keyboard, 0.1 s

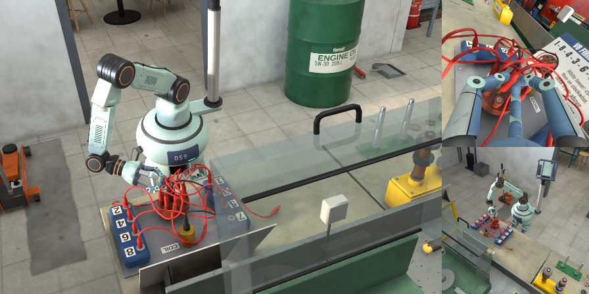R -250 1116 1266, 94 26 -21, -22 0 -98, 8, tips 0 -19 146, 7 6 144, -7 5 143. Base. Camera 1280, -2 60 80, 100 3 0

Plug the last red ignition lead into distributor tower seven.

> a2 f3 s1 x8 thumb 0 -3 2 index 2 2 2 middle -1 2 1
